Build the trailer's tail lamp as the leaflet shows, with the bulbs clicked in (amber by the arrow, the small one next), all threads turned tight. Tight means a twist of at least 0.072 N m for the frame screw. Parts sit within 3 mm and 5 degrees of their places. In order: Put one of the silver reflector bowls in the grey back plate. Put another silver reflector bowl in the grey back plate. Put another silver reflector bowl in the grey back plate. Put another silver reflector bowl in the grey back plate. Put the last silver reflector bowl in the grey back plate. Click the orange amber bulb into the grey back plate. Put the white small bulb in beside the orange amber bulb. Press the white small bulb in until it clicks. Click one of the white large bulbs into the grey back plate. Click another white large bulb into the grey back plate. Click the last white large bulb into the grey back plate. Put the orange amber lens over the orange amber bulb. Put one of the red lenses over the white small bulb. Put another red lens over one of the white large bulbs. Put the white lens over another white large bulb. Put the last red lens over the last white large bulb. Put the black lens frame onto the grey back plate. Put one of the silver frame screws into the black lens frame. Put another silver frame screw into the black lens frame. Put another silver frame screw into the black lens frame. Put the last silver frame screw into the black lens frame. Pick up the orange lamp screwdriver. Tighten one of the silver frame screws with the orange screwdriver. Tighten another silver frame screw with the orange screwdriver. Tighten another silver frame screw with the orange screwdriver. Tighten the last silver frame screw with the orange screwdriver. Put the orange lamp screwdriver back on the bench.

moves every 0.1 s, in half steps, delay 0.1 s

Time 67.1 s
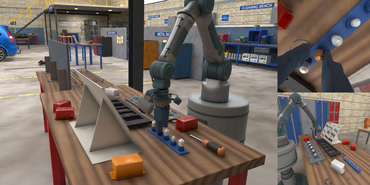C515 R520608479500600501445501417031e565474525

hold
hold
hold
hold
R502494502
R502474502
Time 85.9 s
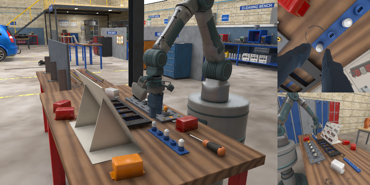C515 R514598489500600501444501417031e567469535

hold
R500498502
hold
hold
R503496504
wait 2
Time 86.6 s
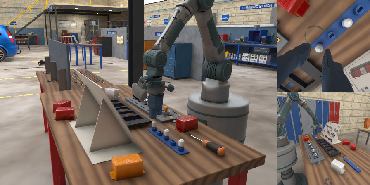C515 R514598489500600500444500417031e567469535

hold
R502514502
R502532502
R502544502
R500540502
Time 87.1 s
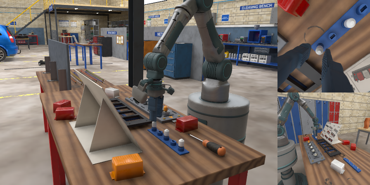C515 R514603489500600500444500417031e565471533

R503530504
R505518505
R505508505
R503502504
hold
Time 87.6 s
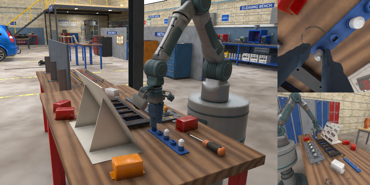C515 R514608490500600500444500417031e563473531

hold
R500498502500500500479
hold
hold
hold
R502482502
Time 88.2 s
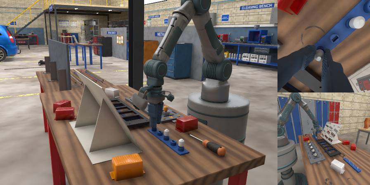C515 R514608490500600500444500417019e563473531

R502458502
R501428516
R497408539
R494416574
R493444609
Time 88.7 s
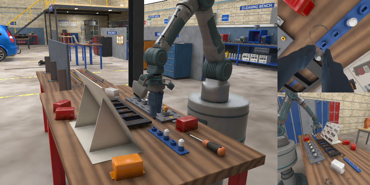C515 R514592497500600500444500417020e571465541

R491476634500500500500
R489490645
R490496647
R492498646502500502500
R492500646
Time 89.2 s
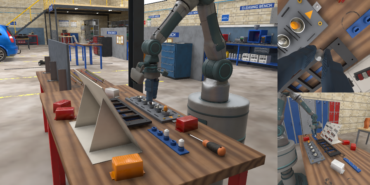C515 R512589531500600498444498417019e577459558

R491500644502500502500
R491500644
R492500646502500502500
R493504644
R492512638
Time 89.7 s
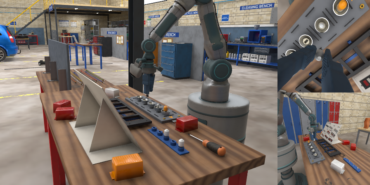C515 R509589564499600497445497417019e578458567

R493528622502500500500
R494544595
R498550562
R500548531
R502534512
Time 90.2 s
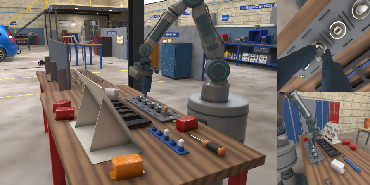C515 R508598588499600497444497417019e570461577

R502516502
R502502500500500502500
hold
hold
hold
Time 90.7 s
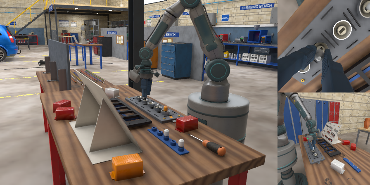C515 R508602588498600498444497417019e567463578

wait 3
R502498498
hold
hold
R504496499
hold
R504500499
R502502498
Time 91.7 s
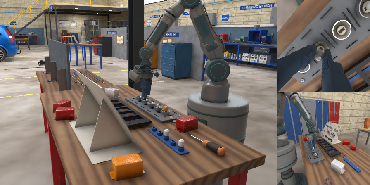C515 R508601588498600498445497417019e567463578

R502506498
R502506500
R502508500
R502508500
R504510499
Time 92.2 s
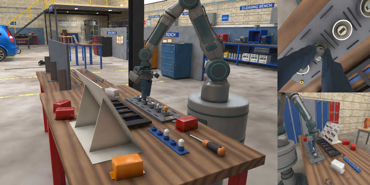C515 R508603588498600497444497417019e565463578

R504508499
R502506500
R502508500
R502510500
R502512500
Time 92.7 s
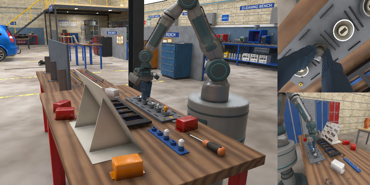C515 R508605588498600498444497417019e563464578

R504512499
hold
R504508499
R504502499
R504498499
R504494499
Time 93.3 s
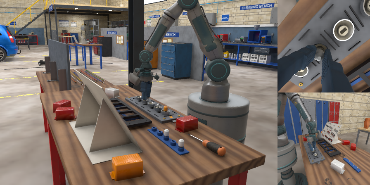C515 R508606588498600498444497417019e563464578

hold
hold
R504494499502500500512
hold
hold
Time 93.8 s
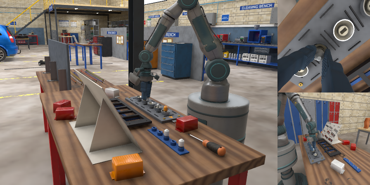C515 R508606588498600498445497417019e564464578

hold
R502494502
R502474500
R501450494
R504428469
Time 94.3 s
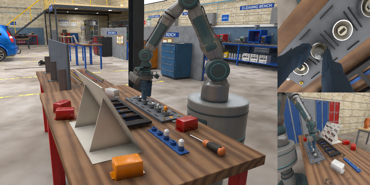C515 R508602588498600498445497417031e565463578

R509424439
R514440406
R520466382
R522488370
R523496365
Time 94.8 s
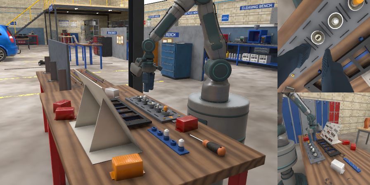C515 R511589564498600499445498417031e579458568

R523498365498500498500
R523498365
R523500365
R523500365498500498500
R523500365
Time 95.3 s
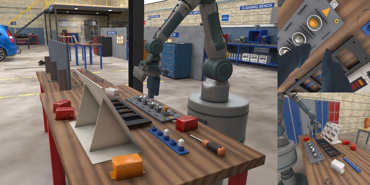C515 R515589534499600500444499417031e580458560

R523500365
R523500365
R521500366498500498500
R521500366
R521502366
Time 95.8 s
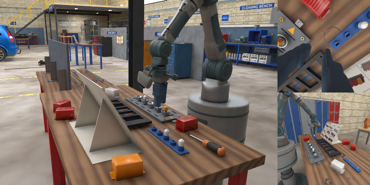C515 R520589501499600501444500417031e577461547

R522506371
R520512380
R518522401
R513530422
R507536454
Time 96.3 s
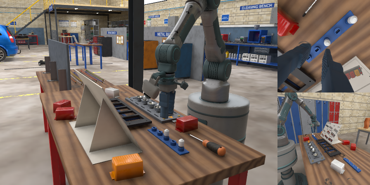C515 R525592471500600501444500417031e574468530

R504534479
R501522496
R500506502500500500500
R500500502
hold
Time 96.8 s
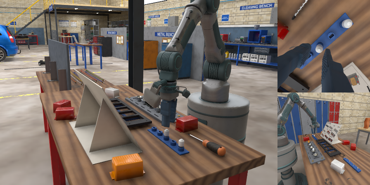C515 R525598467500600501444500417031e571472524

hold
hold
hold
R499496506
hold
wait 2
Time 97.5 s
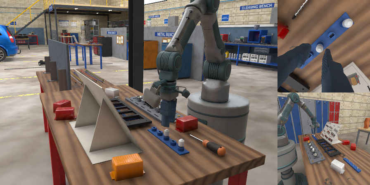C515 R525598467500600500444500417031e571472524

R500514502
R501530504
R501542504
R501540504
R503532506
R503520507
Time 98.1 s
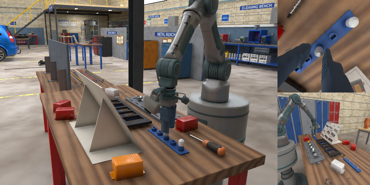C515 R525605467500600501444501417031e569475521

hold
R501500504
hold
hold
R500498502500500500479
hold
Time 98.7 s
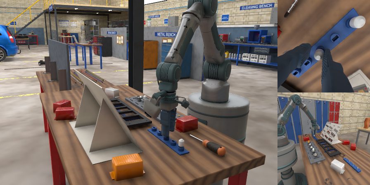C515 R525608468500600500444500417031e568476520

hold
hold
hold
hold
R501484504
R501458504
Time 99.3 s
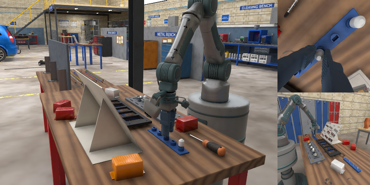C515 R525608468500600501444500417019e568476520

R500426512
R499402527
R495406560
R491432600
R488464629500500500500
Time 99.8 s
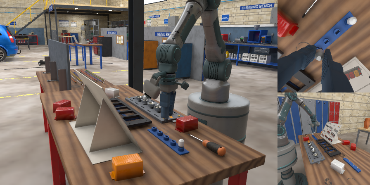C515 R525589475499600500445500417019e574468530

R486484639
R486494641
R489498643
R489500643
R489500643500500502500
